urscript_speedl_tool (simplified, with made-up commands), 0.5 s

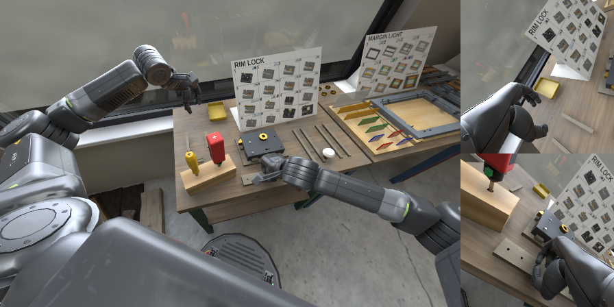R 124 537 279, 0 100 0, -23 0 97, 0, tips 17 36 106, 19 55 107, 6 45 64, -10 41 58, -22 42 52. L -154 384 507, 0 100 0, -35 0 -94, 46, tips 15 -17 124, 23 -77 125, 6 -77 126, -10 -40 66, -22 -39 59. Base. Head 21 51. Camera 557, -2 81 58, 100 2 0

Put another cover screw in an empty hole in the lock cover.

right: speedl(in_tool([0.001, -0.001, -0.036, 0.00, 0.00, 0.00]), a=5)
right: rq_move(255)
right: set_thumb([0.000, 0.000, 0.000])
right: set_index([0.000, 0.000, 0.000])
right: set_middle([0.000, 0.000, 0.000])
right: set_ring([-0.002, 0.002, -0.002])
right: set_little([0.000, 0.000, 0.000])
left: speedl(in_tool([0.000, 0.000, 0.000, 0.00, 0.00, 0.00]), a=5)
left: rq_move(134)
left: set_thumb([0.000, 0.000, 0.000])
left: set_index([0.000, 0.000, 0.000])
left: set_middle([0.000, 0.000, 0.000])
left: set_ring([0.000, 0.000, 0.000])
left: set_little([0.000, 0.000, 0.000])
set_base([0.000, 0.000, 0.000])
set_head([0.00, 0.00])
